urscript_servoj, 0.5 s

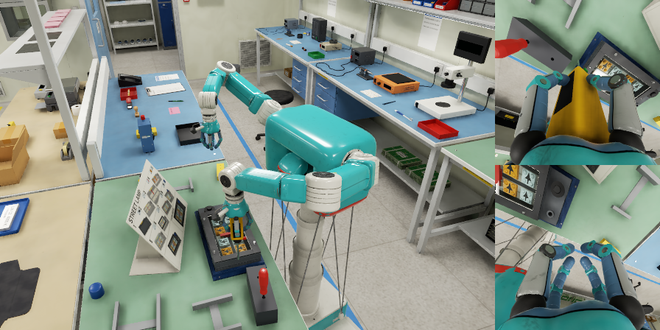R joints 116 99 -100 135 -66 84 -2, 302 -338 309, 0 0 -100, -55 -83 0, 17, tips 0 -15 123, 16 0 123, 0 15 123, -15 0 123. L joints 102 47 -89 99 -72 80 41, 445 129 251, -2 1 -100, 88 -47 -2, 35, tips 0 26 122, 24 0 122, 0 -23 122, -24 0 122. Torso joints 528. Base. Camera 871 940 1071, -43 -73 -53, -86 52 -3
servoj([2.0269, 1.7215, -1.7467, 2.3483, -1.1569, 1.4698, -0.0401]) # right
rq_move(221) # right
set_thumb([0.000, -0.015, 0.123]) # right
set_index([0.016, 0.000, 0.123]) # right
set_middle([0.000, 0.015, 0.123]) # right
set_ring([-0.015, 0.000, 0.123]) # right
servoj([1.7781, 0.8266, -1.5552, 1.7284, -1.2610, 1.3881, 0.7185]) # left
rq_move(184) # left
set_thumb([0.000, 0.026, 0.122]) # left
set_index([0.024, 0.000, 0.122]) # left
set_middle([0.000, -0.023, 0.122]) # left
set_ring([-0.024, 0.000, 0.122]) # left
set_torso([0.528])
set_base([0.000, 0.000, 0.0000])

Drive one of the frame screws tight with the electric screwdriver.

servoj([2.0280, 1.7201, -1.7459, 2.3498, -1.1555, 1.4700, -0.0373]) # right
set_index([0.015, 0.000, 0.123]) # right
servoj([1.7903, 0.4728, -1.5195, 1.3143, -1.2624, 1.4292, 0.5375]) # left
rq_move(214) # left
set_thumb([0.000, -0.004, 0.104]) # left
set_index([-0.017, -0.002, 0.090]) # left
set_middle([-0.001, 0.016, 0.093]) # left
set_ring([0.016, -0.002, 0.093]) # left
set_base([0.000, 0.000, -0.0004])
